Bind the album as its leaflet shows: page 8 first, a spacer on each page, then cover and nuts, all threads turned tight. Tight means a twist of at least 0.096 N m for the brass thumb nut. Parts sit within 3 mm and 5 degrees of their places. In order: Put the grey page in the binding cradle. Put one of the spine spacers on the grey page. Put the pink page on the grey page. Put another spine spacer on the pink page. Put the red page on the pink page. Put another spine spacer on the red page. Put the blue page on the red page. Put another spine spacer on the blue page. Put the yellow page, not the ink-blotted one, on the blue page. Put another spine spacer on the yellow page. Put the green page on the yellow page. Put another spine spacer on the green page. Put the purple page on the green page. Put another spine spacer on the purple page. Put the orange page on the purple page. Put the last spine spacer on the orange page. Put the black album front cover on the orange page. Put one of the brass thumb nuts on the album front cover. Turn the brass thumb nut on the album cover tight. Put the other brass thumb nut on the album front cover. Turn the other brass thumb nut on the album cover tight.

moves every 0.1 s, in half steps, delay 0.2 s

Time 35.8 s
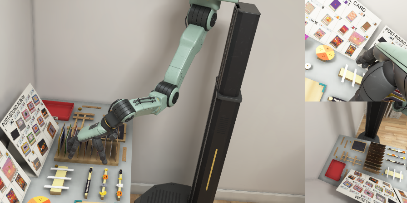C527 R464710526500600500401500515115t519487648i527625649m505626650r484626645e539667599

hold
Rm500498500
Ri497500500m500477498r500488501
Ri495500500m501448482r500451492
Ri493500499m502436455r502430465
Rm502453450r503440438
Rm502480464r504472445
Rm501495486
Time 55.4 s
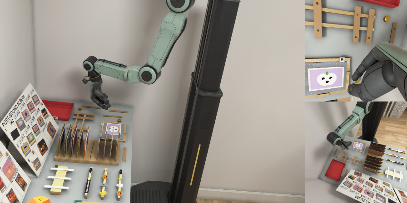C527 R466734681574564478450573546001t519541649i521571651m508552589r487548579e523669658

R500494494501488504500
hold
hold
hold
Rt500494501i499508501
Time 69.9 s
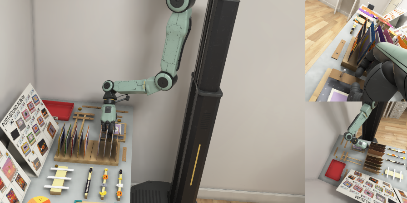C527 R480756645514598488492490401007t522537629i524572630m508554576r487551567e543671652

R460438537496520483500m500498509r500497508
R436448558494532474500t500501500m500499509r500498508
R432454563495534472500m500500507r500500506
R441462555496530476500r500500504
R457472539496522483500r500500503
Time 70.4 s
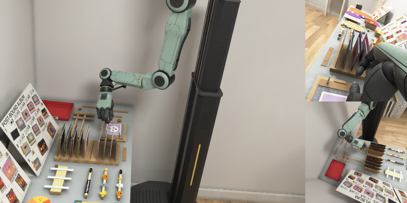C527 R470740654525595481472489405009t522536629i523577630m508552586r487548576e532670658

R475480525499514489500m500500501
R489488512500508494500m500500501
hold
hold
hold
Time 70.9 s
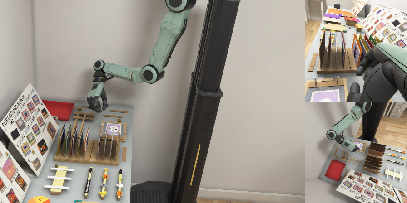C527 R462734662534590474456491411009t522536629i523577630m508552589r487548579e524668663

Rt500499502i500501503
R500500500t501492509i498511512
Rt500475519i496529519
Rt498460517i497540514
Rt500462509i499533505
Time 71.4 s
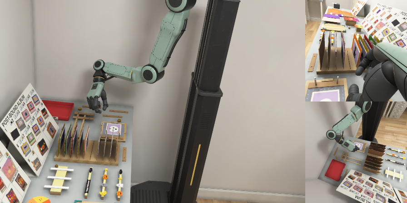C527 R462734662534591474456491411025t523527639i521590644m508552589r487548579e524669663

Rt498477501i500516500
Rt498491499i500507499
Rt498496499
hold
Rt500505501i500493502
R499500496499506498500t500510501i500490501
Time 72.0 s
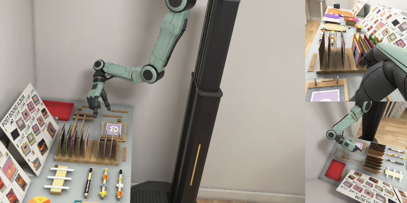C527 R462734662534591474456491411081t520488648i520624649m508552589r487548579e524669663

R500502492496510493500t500511501i500488501
R502502490494514490500t500510500i500492499
R501500488493518488500t500509500i500492500
R502502486491522485500t500510500i500492500
R502502484490526483500t500511500i500490500
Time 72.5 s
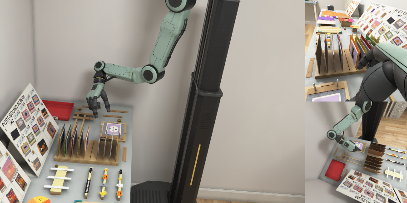C527 R462734659537586465444491417057t520504649i520607650m508552589r487548579e525669663

R502502482487528484500t500510500i500490500
R502502482487526484500t500509500i500490500
R502502482487526484500t500509500i500489500
R504504483485526486500t500509500i500489500
R504504483485528488500t499509500i500489500
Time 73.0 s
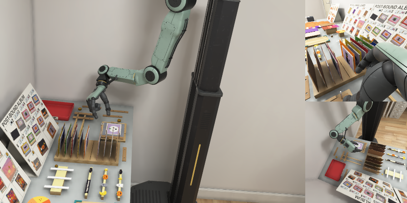C527 R463734653539575446424493436033t520519649i520591650m508552589r487548579e528669662

R504502483485528488500t500510500i501489500
R504502484483526487500t500510500i501489500
R506504483482526489500t500511500i501489500
R506504485482526491500t500511500i501494500
R506504483482526491500t500502499i500497499
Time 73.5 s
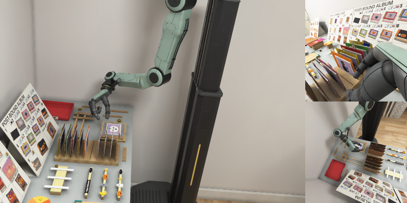C527 R464734648530560425409494459010t520534649i521574651m508552589r487548579e534670659

R505504481482528491500t501510497i502488497m500500498r500500498
R507504481481528493500t500502500i500498500m500500501r500500501
R507504481481526493500t500502500i500499500m500500501r500500501
R507504481483524494500t500509497i501493497m500500498r500501498
R506502483484520496500t499500500i500502500m500501500r500501500
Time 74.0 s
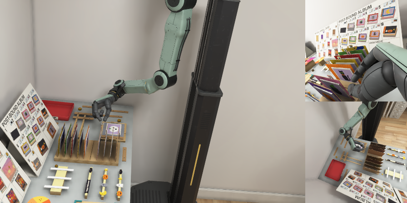C527 R465735642514544412402495482001t520541648i522569650m508552590r487548580e542671653

R503502486488516499500t500502500i500499500
R503502488492512498500t501505499i501497499m500500498r500500498
R502502492494508499500t502511496i502489496m500500496
Rt500497502i499505502m500500501r500499501
Rm500500503
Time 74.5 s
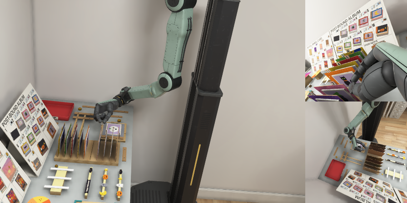C527 R465735639502534406400497496000t520548646i523563647m508553586r487549577e547671649

Rt499494502
hold
R501504494
R502516484
R503524474
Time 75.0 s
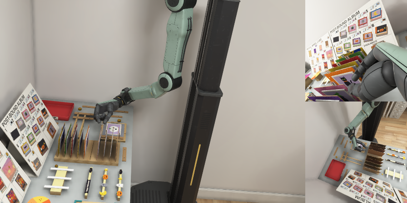C527 R465736638502534406400496496001t519541649i521570650m508553589r487548580e547671649

R502524469500502500500
R502520469
R501514473
R502510478
R501506480
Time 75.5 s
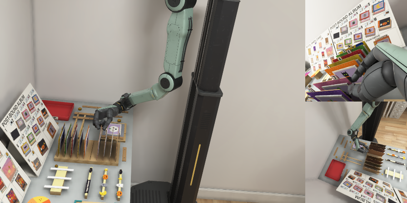C527 R465741630502534406400497497001t519541649i521570650m508553590r487548580e547671649

R500504484
hold
R500502498
hold
hold
Rt500503500i500497500
